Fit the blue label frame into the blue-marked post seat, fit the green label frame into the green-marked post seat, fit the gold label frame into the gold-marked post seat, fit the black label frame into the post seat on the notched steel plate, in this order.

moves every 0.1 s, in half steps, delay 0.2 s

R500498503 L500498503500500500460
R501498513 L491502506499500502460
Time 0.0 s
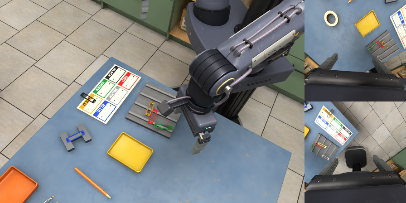C555 R505638438500600500467500595110e544565505 L541652334500600500467500595110e602568376

R496496529 L474508509498498503460
R491490557 L449518513497496508500
R484486584 L423528519493494513460
R480484604 L405536523492492514460
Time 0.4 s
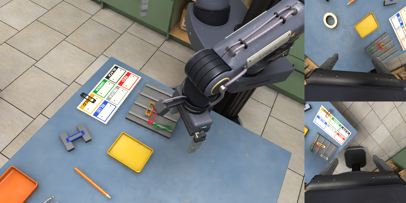C555 R504638444500600500467500594110e545564509 L535654335497600499466500594091e600569375

R480482611 L398536526492492514460
R483484603 L398536523491492516460
R484484592 L396538522491492516500
R488488568 L399538521491492516500
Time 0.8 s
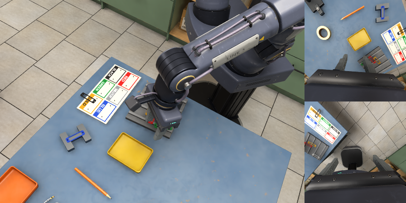C555 R500634465500600500467500595110e552562523 L515662340488599493461502592034e588573373

R493492544 L399538521491492516500
R498496523 L398536523493492517500
R500498510 L397536520493492517500
L400536520491490516500
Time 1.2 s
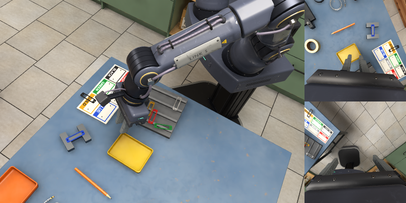C555 R498633476500600500467500595110e555561528 L493671345478597487455502589023e573580374

L400538520491490516500
L411540518491492516500
L429544513491492516500
L453546508491492516500
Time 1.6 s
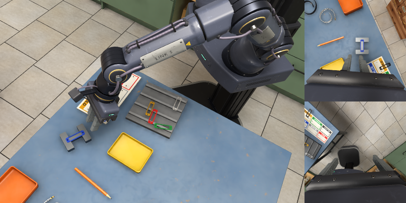C555 R497633476500600500467500595110e555561528 L472679349469593480449501586023e559590379

L470550503491492516500
L484544501492494514500
L494534501495496511500
L501516498
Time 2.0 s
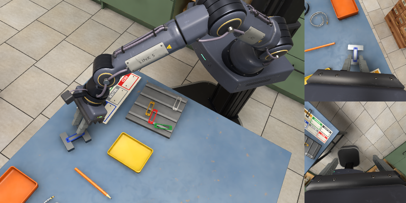C555 R498633476500600500467500595110e555561528 L464690351461588473445501583023e551595383

L503508500499498502500
hold
hold
hold
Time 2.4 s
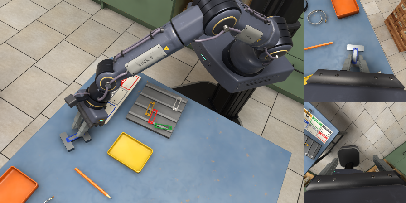C555 R498633476500600500467500595110e555561528 L464692350459587472443500582023e550596385

hold
hold
hold
hold
R503498502 L503496500
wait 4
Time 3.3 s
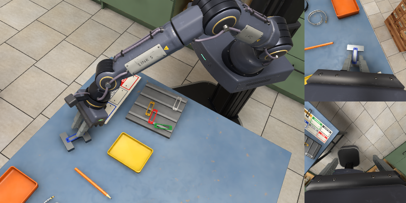C555 R498633476500600500467500595110e556561528 L464692350459587472443500582023e550596384

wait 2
L502510501
L503522500499500502500
L503526500
L503520500
L502510501
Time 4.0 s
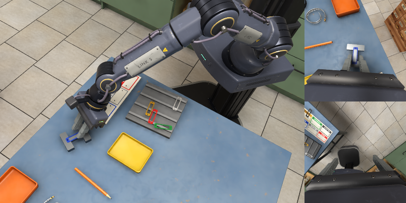C555 R498633476500600500467500595110e556561528 L464696350459586471443500582023e549597385

hold
hold
hold
L503498500502500501490
hold
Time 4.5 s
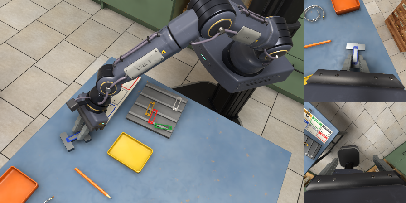C555 R498633476500600500467500595110e556561528 L464697350459586471443500582023e548598385

L503498500500500500500
L502498501
hold
hold
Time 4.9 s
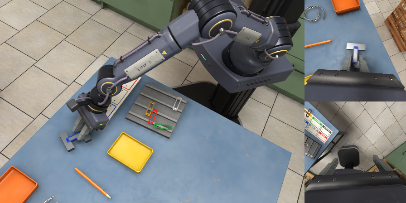C555 R498633476500600500467500595110e556561528 L464697350459586472443500582016e548598385

L502494501
L502486501
L502480501
L502476501
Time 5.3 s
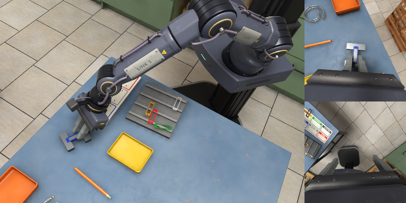C555 R498633476500600500467500595110e556561528 L464696350458586471443500582016e549598385

L502480501
hold
hold
hold
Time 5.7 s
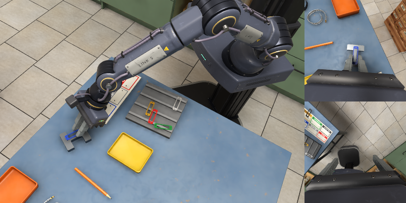C555 R498633476500600500467500595110e556561528 L464693350459586472443500582016e550596385

L505488506500498500500
L513478517500494500500
L531478542500484500500
R503498502 L550488565500474500500
R503498502 L561494580500468500500
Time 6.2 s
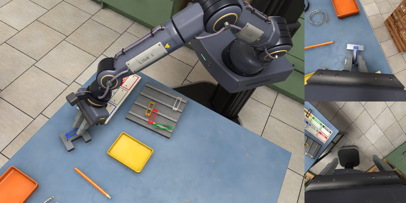C555 R498633476500600500467500595110e556561528 L466690352459586470441500581016e551591389

L562498581498466499500
L558504573498466499500e501480594
L551512563500470500500e497492579
L539524542500474500500
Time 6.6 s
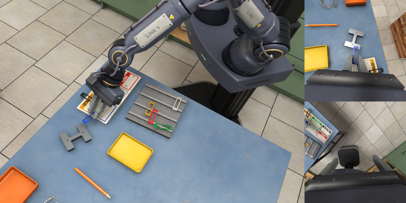C555 R498633476500600500467500595110e556561528 L478689369467586462424500565016e552584411

L525528527500476500500
L515530513501482498500
L507522505501490498500
L503512500500496500500
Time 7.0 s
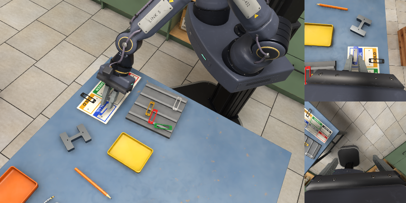C555 R498633476500600500467500595110e556561528 L485694377475586456413500550016e549586422

hold
L502498501
hold
hold
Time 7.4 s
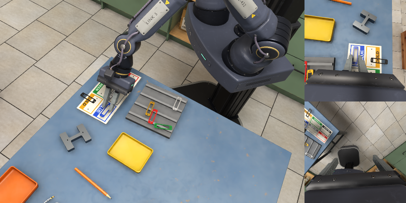C555 R498633476500600500467500595110e556561528 L485697377476586456412500547016e548588422

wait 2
L503500500
L502502501
L502506501
L500506500
L501506498
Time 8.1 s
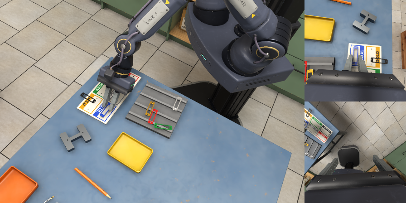C555 R498633476500600500467500595110e556561528 L485697377476586456412500547016e548588423

L503504500
hold
L502502501
hold
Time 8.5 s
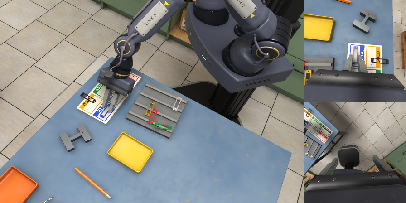C555 R498633476500600500467500595110e556561528 L485698377476586455412500547016e547589423

hold
L502498501500500500510
L502498501500500500507
hold
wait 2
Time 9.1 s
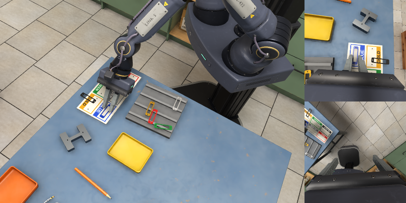C555 R498633476500600500467500595110e556561528 L485699377476586455412500547016e547589423

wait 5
L504498498
hold
hold
hold
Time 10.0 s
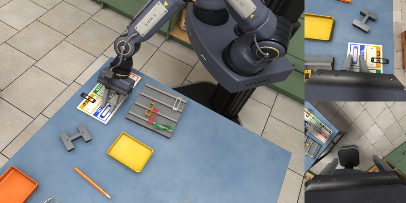C555 R498633476500600500467500595110e556561528 L485699377476586455412500547023e547589423

L503482500
L506466499502504501500
L519452494502514501500
L534452487500526500500
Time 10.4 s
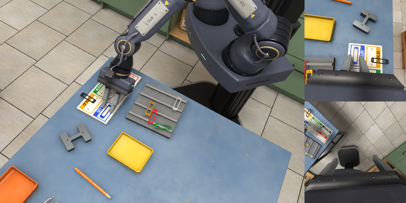C555 R498633476500600500467500595110e556561528 L486695377476586456412500548023e549586422

L543462481500532500500
L547480482500536500500
L547494482500536500500
L550498482500538500500
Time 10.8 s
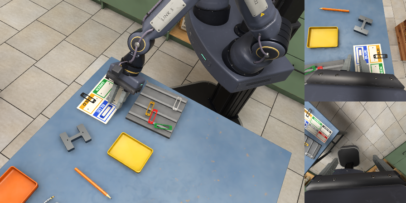C555 R498633476500600500467500595110e556561528 L493688374467586462425500566023e559576415

L550498482500538500500
L548498485500536500500
L549500486500536500500
L550500484500536500500
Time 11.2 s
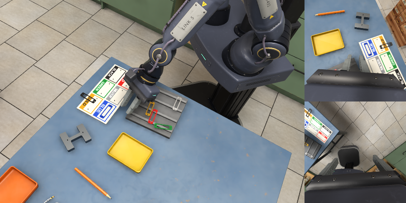C555 R498633476500600500467500595110e556561528 L503688370458586473445500584023e567571405

L550500484500536500500
L548500485500536500500
L543500489500532500500
L538500488500528500500
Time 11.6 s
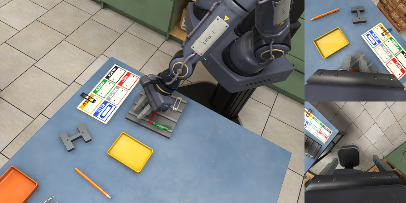C555 R498633476500600500467500595110e555561528 L513688367452586484469500595023e578569389

L536500491501526498500
L534500490500526500500
L534500490500526500500
L533502492502526501500
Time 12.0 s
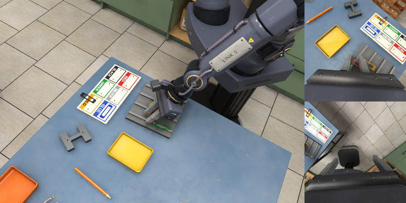C555 R498633476500600500467500595110e555561528 L521688364450587495491501600023e594573370

L532506493502524501500
L526508494502522501500
L517510497500518500500
L508510499500512500500
